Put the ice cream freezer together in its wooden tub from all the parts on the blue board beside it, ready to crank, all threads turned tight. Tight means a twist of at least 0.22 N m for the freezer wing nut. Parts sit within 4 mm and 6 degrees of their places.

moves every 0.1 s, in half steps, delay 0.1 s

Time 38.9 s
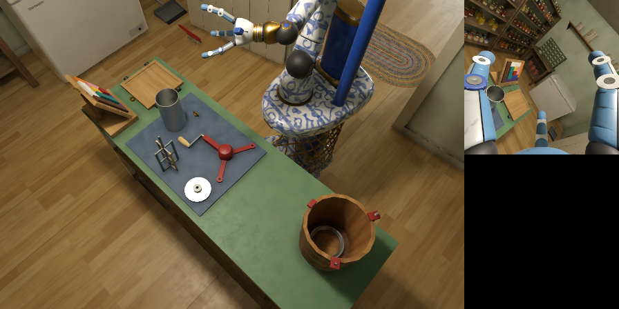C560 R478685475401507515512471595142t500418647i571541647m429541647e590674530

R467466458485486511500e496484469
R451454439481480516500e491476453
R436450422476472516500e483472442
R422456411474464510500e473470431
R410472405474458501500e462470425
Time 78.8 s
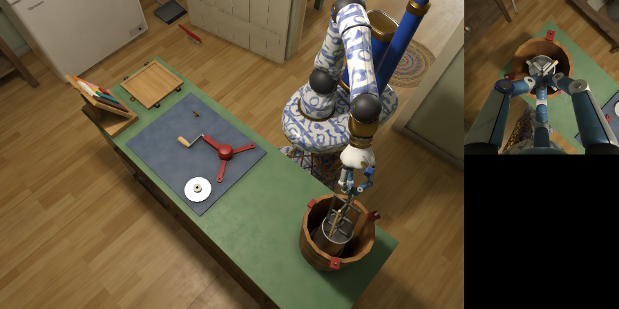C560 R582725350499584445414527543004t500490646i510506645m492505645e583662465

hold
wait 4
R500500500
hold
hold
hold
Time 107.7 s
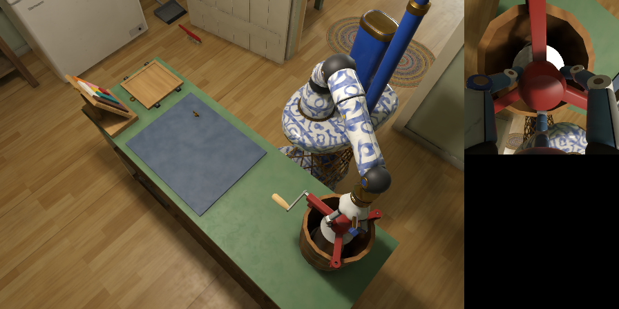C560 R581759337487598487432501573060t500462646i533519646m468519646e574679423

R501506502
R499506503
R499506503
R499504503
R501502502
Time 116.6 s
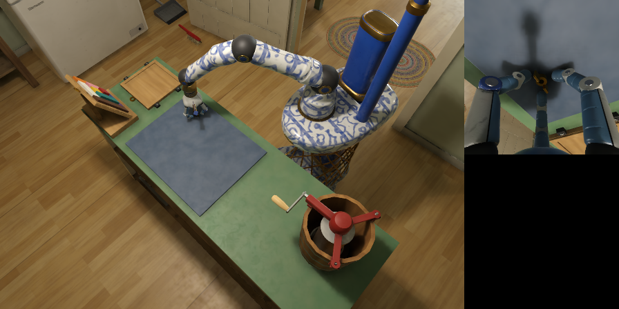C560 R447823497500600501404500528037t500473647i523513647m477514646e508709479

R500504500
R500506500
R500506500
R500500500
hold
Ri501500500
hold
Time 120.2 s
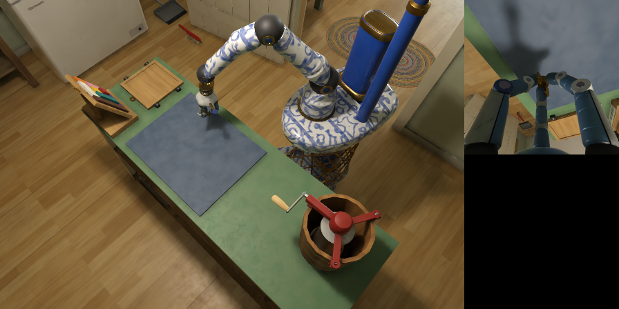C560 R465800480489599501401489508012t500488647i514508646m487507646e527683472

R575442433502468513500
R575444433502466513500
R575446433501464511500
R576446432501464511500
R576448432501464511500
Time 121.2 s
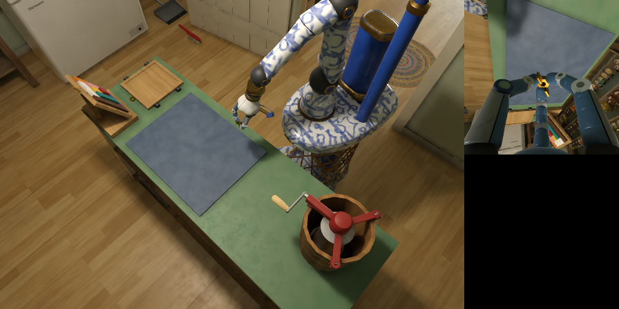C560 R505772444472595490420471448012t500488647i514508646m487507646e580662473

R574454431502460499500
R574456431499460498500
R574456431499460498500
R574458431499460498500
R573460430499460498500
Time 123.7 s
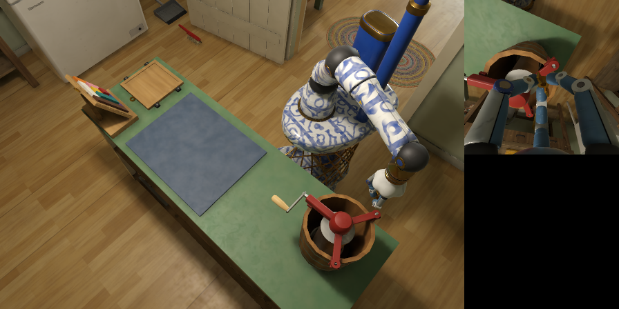C560 R608744349499600499559500419012t500488647i514508646m487507646e576676427

R523540478
R509522491499500498500
hold
hold
hold
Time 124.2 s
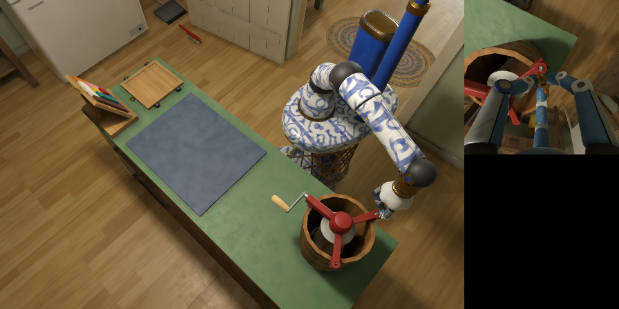C560 R613751345500600500561500421012t500488647i514508646m487507646e579682419

hold
hold
R496512502
R495524503
R496530502
R498530501
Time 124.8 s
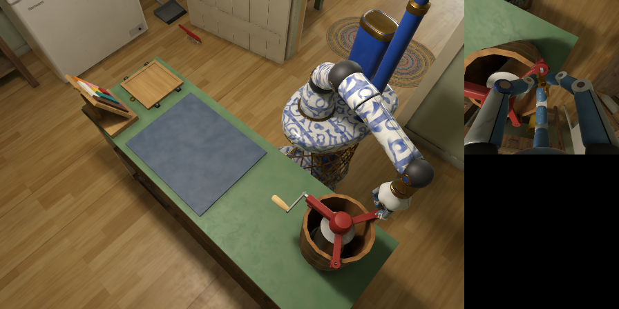C560 R612753345500600500561500421012t500488647i514508646m487507646e579682419

R498528501
R498524501
R499514503
hold
R500500500
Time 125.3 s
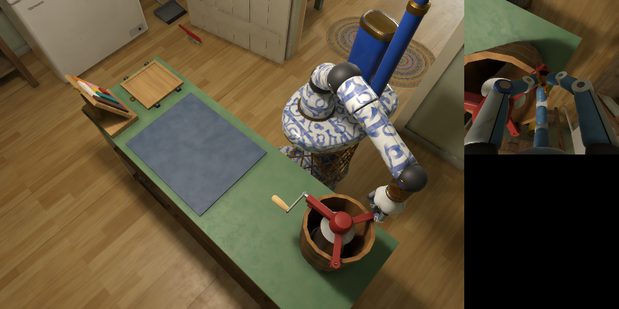C560 R612760345500600500561500421012t500488647i514508646m487507646e578683418

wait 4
R503502501
R503504501
R500506500
R500504500
R500504500
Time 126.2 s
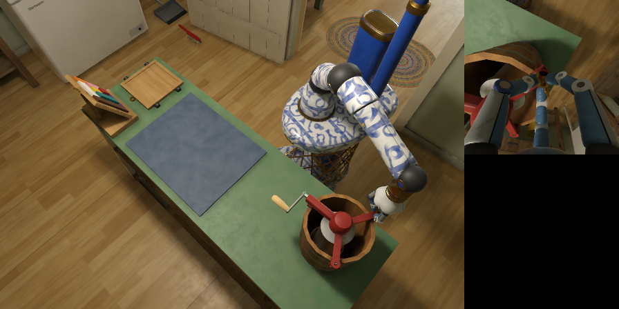C560 R612761345500600500561500421012t500488647i514508646m487507646e578683418

R500506500
R500500500
hold
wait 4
R500500500500510500500
R500502500500524500500
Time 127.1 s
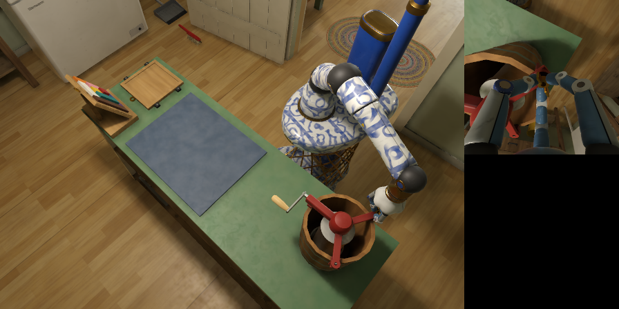C560 R612761345500600500560500420012t500488646i514508646m487507646e578683418

R503502501498544501500
R503502501498560501500
R503502501500566500500m510494495
R503500501500564500500
R502496499500542500500
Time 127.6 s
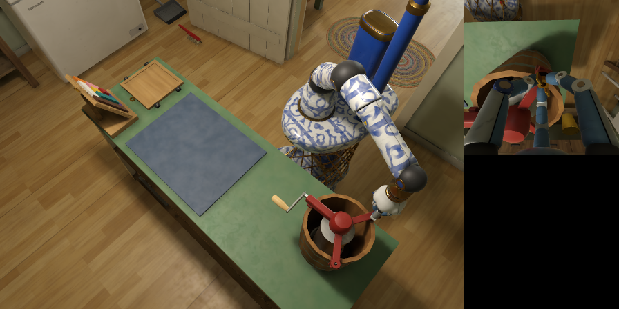C560 R612761346500600500518500402012t500488646i514508646m488508646e581682419

R502492499
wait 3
R500500500
Ri489496495m512494494
hold
R500498500
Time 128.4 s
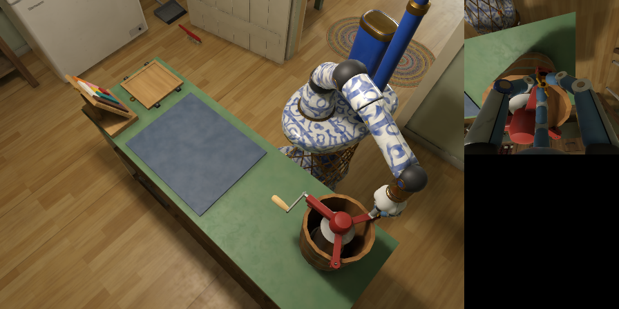C560 R612761346500600500506500400012t500488647i514508646m487508646e582682419

R500500500
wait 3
Rt500506497i492497497m508496496
Rt500502499i498499499m502499499
Rt500499500i501500500m499500500
Rt500499500i501501500m499501500
Rt500498500i501501500m499501500
Rt500498500i502501500m498502500
Rt500491500i505503500m494504500
Rt500486500i510506500m489506500
Rt500484500i514508500m486508500
Rt500484500i516509500m485508500
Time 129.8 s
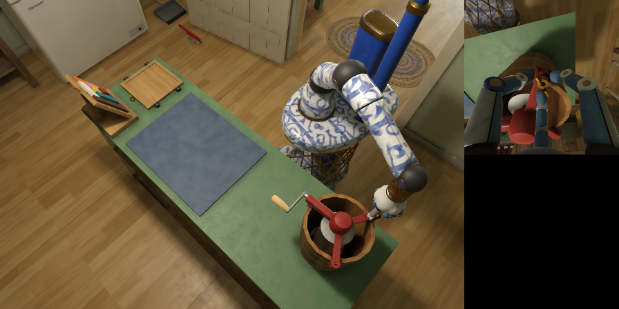C560 R612761346500600500506500400035t500475647i522513647m478513646e582682419

Rt500485500i515508500m486508500
Ri508505500m491505500
Ri503502500
hold
R499498498
R497492488
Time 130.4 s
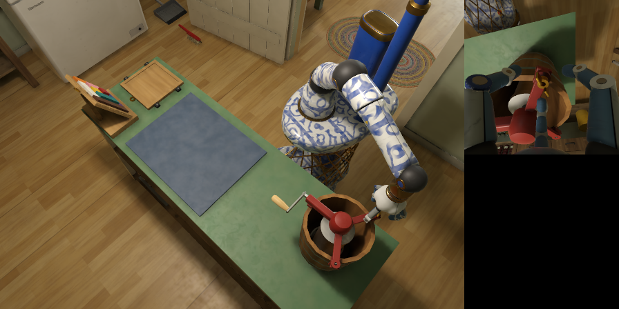C560 R612761346500600500506500400070t500457647i537522647m463521647e582682419

R494488478
R492490469
R490496465
R491500471
R494500478
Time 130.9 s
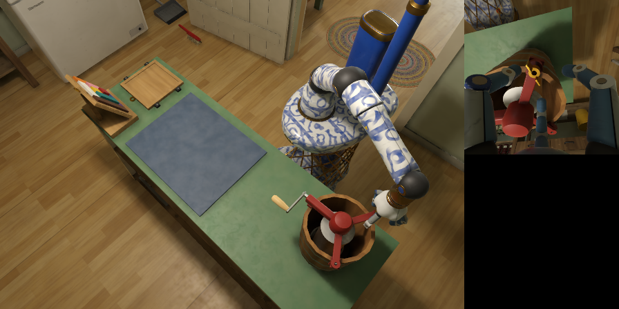C560 R611759340500600500506500400070t500457647i537522647m463521647e582686415

R501498493
R511500504
R524500508
R536500505
R537500489
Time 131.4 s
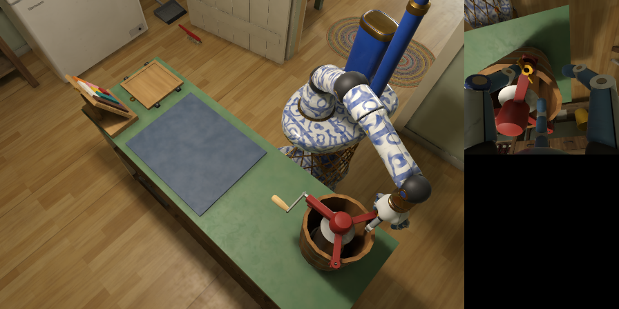C560 R612759338500600500506500400070t500457647i537522647m463521647e583687413

R531500472
R514500460499502498500t500502499
R495500458
R475500466t500504499
R462500481t500505499
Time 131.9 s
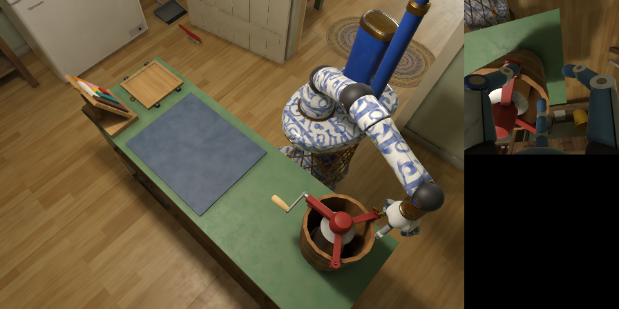C560 R617759331500600500506500400072t500454647i537522647m463521647e588695407

R455500499
R460500519
R474500534
R491498542t500499501
R512498539t500497501
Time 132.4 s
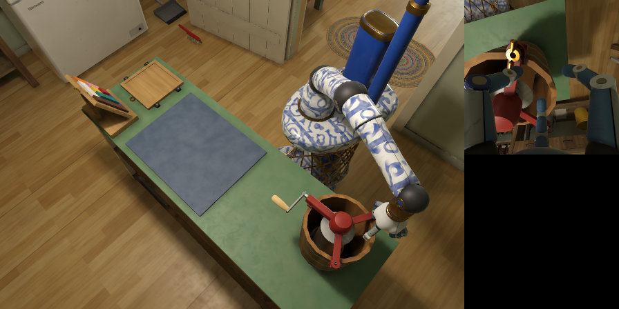C560 R608759332500600499505499400067t500461645i537522647m463521647e583691410

R528500531t500495501
R541500516t500494501
R544500499t500494501
R539500479t500496501
R527500465t500499500
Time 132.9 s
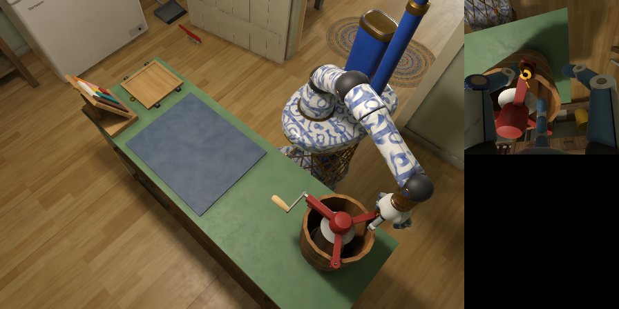C560 R615759338500600500506500400071t500456647i537522647m463521647e584687413

R506500457
R485502460t500503500
R468502471t500505500
R458500487t500506499
R458500509t500506499
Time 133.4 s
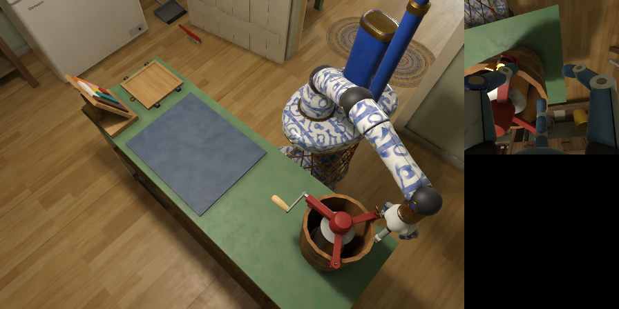C560 R615760329500600500505500400073t500453647i537522647m463521647e588696406

R465500528t500504499
R481500540
R500498542
R520498533t500497501
R530500521t500495501
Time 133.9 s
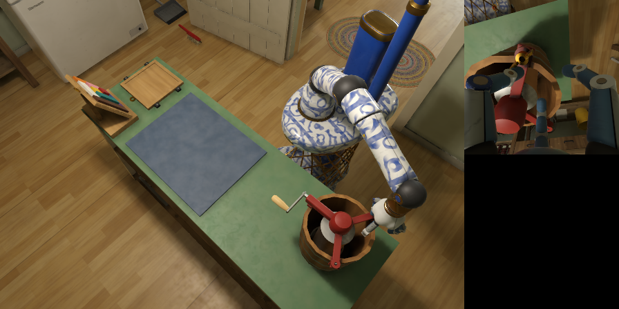C560 R609760335500600499505499400067t500462645i537522647m463521647e582688412

R523500511t500494501
R513500505t500494501
Rt500495501
hold
hold
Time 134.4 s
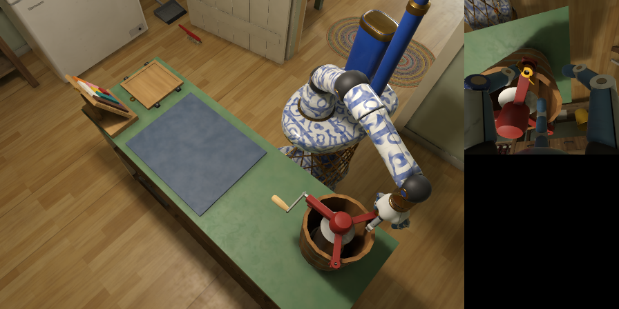C560 R612760338500600500506500400070t500456647i537522647m463521647e583687414

R521500497500500500500
R538502491500498500500
R538502477t500501500
R522500463500498500500
R498500459t500504499
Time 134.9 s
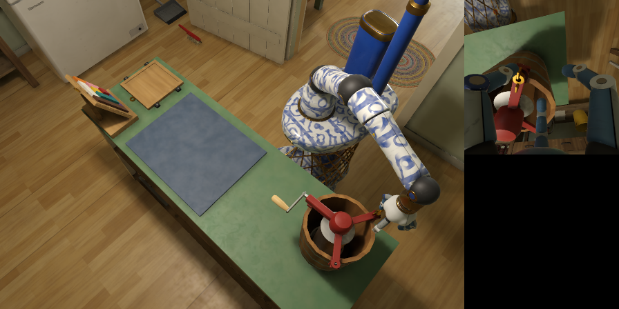C560 R618760336500600500507500400073t500453647i537522647m463521647e587690411

R483502464500498500500t500505499
R468500475t500506499
R462500489500498500500
R460500510t500504500
R468500526498496501500
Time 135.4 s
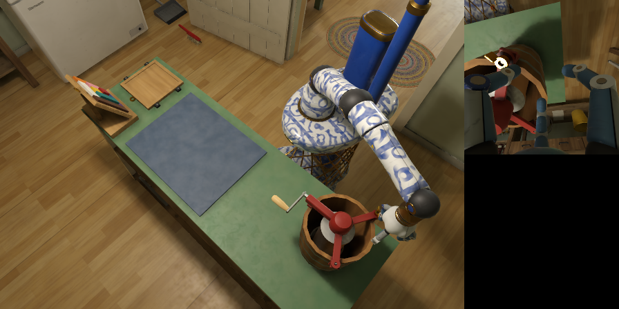C560 R613760329500600501508501400070t500458646i537522647m463521647e587697405

R482498537
R500498542500496500500t500498500
R520500537t500496500
R533500527502498499500t500495501
R541500511502498499500t500494501
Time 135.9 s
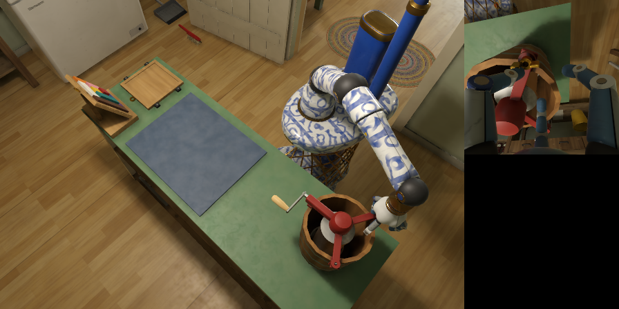C560 R610760337500600500511500401067t500462646i537522647m463521647e583688413

R546500494t500494501
R537500476500498500500
R524500462
R502502459499498498500
R485502463t500504499
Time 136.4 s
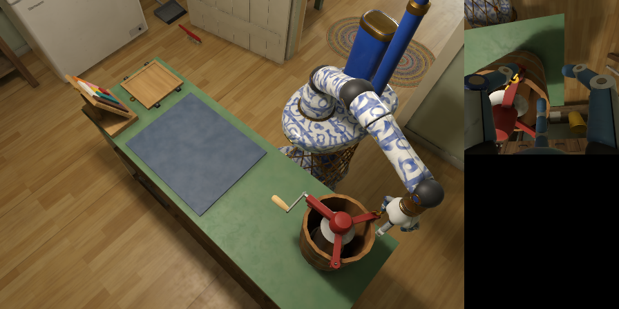C560 R619760334500600501513501401073t500452647i537522647m463521647e588692409

R468500475498498501500t500505499
R461500488498498501500t500506499
R461500507500496500500
R467500524t500503500
R480500536e470462530
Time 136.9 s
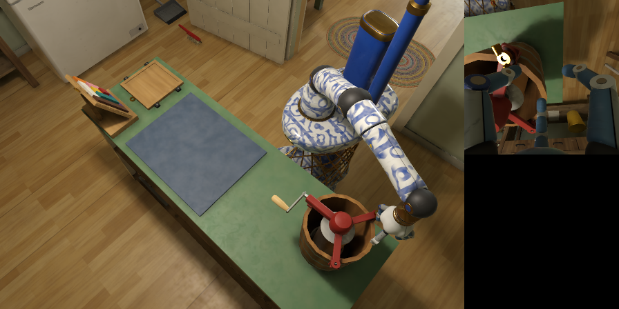C560 R612761329500600500515500401069t500459646i537522647m463521647e586695406

R498500541500498500500t500498501e477464531
R515500537500496500500t500496501
R532500529500496500500t500494501
R542498513t500494501
R547500495500498500500t500495501
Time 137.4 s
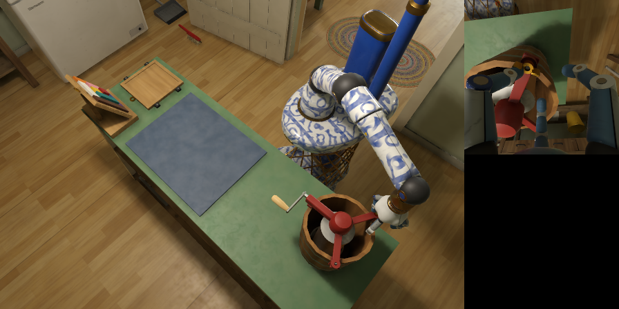C560 R612761338500600500517500401068t500460646i537522647m463521647e582688413

R538500477500498500500
R526500466
R505500460499498498500t500503499
R488502461t500504499
R471502472500498500500t500505499
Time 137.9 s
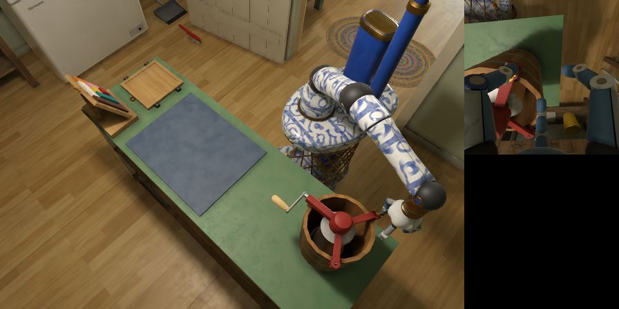C560 R620761333500600500519500402073t500452647i537522647m463521647e588694407

R463500487500498500500t500505499
R461500506t500505499
R464500522498496501500t500503500
R479500535
R496500542500496500500t500498501
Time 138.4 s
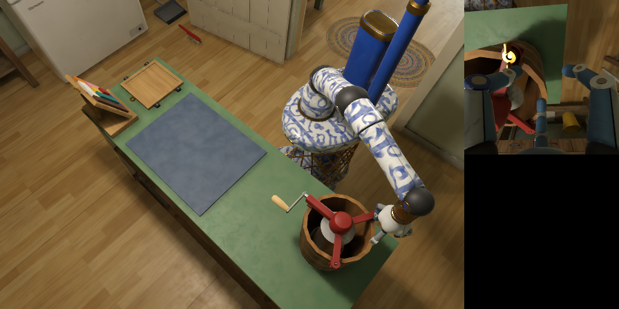C560 R611761331500600500521500402068t500460646i537522647m463521647e584694407

R515498537t500496501
R526498527t500501501i497499500m502499500
R516500524t500507501i493496500m507496500
R500502524t500511500i490494500m510494500
R489502523t500505500i489494500m510494500
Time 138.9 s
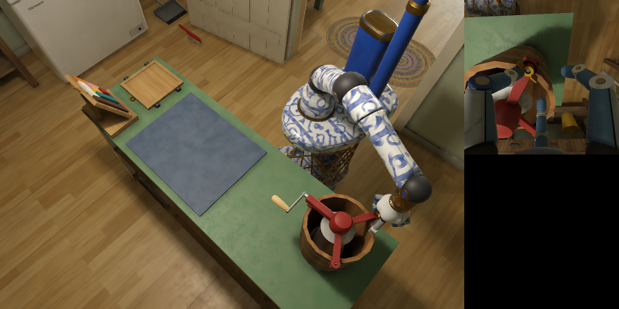C560 R613761339500600500523500403062t500464647i535520647m465520647e582687413

R485502520t500499500i493496500m507496500
R488500512t500505499i496497499m504498499
Rt500510498i493496497m507496497
Rt500504500i497498500m503498500
Ri498499500m502499500
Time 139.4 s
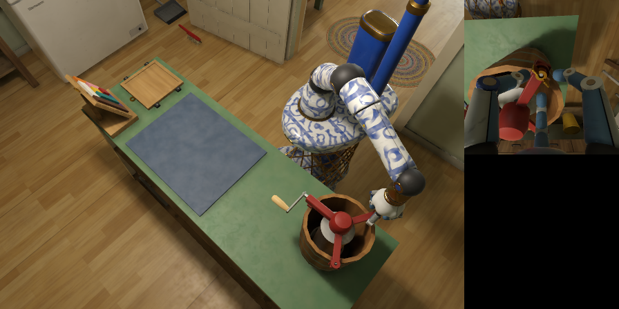C560 R610761343500600500523500403037t500474646i523513646m476514645e580683417

Rt500502499i495497499m505497499
Rt500502501i499499501m502499501
Rt500502500i498499500m501499500
Rt500499501i501501501m499501501
Rt500500501
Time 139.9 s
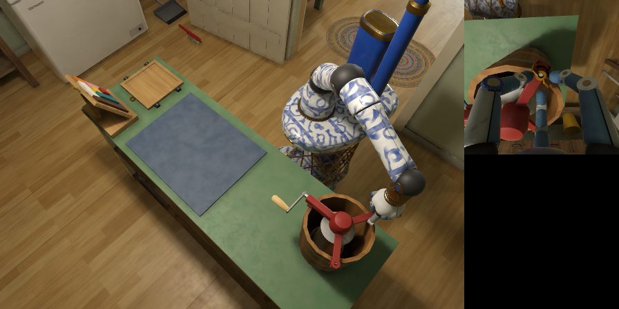C560 R610761343500600500523500403031t500476647i520512646m480512646e580683417

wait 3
R498500501500516500500t500500499
R496500502500532500500
R495500504500538500500
R498500505500538500500
R498498505500540500500
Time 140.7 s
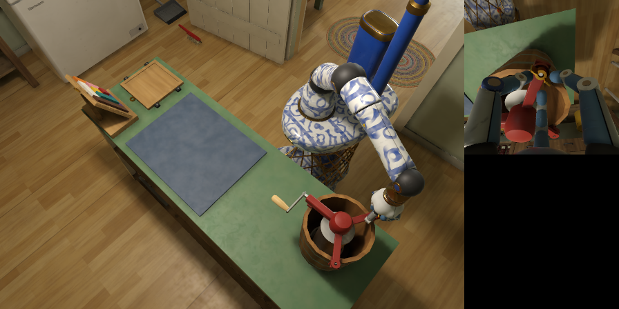C560 R610761343500600500505500400030t500477646i520512646m480512646e581683418

R499498503500540500500
R497500504500540500500
R500500504500540500500
R500500504500540500500
R500500504500540500500
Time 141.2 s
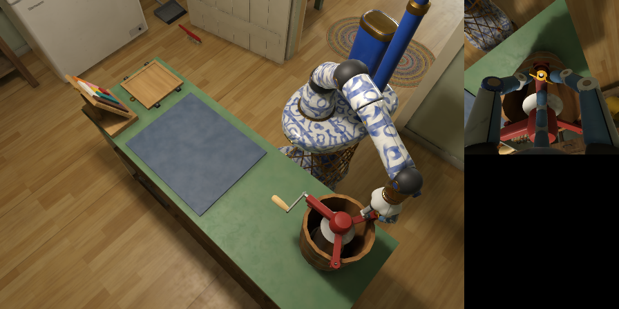C560 R610761344500600500468500405031t500477646i521512646m480512646e583681419

R500500504501540502500t500500501
R502498504501538502500
R502500504500538500500
R502500504500540500500
R502500504500540500500i499500500
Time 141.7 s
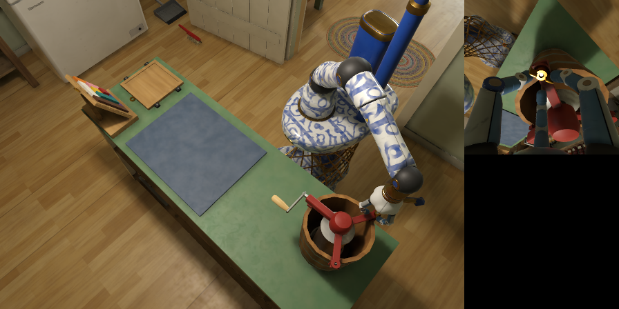C560 R610761345500600500437500422031t500477647i521512647m480512646e585680421

R501500502500540500500t500499500
R501500502500540500500
R503500501498540501500
R504500503498540501500i497500500
R504500503500540500500
